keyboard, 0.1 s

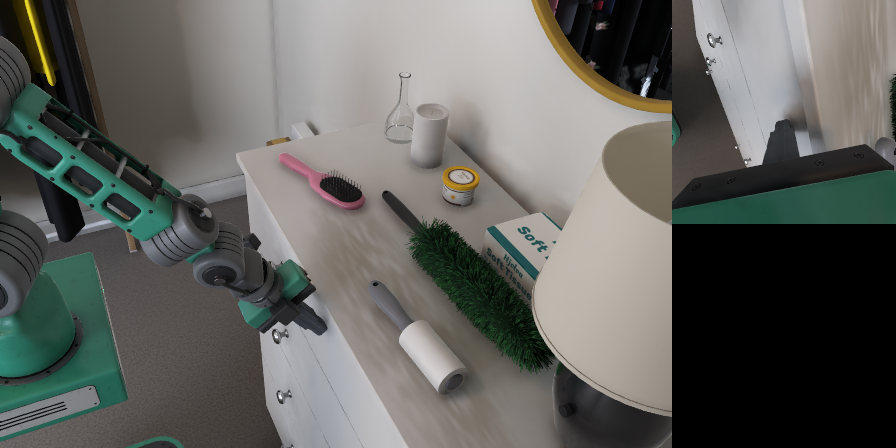R -22 853 766, 53 82 23, 75 -58 33, 0. Camera 967, 1 64 77, 100 -1 0

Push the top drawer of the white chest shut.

> a9 r3 s4 j1 z40
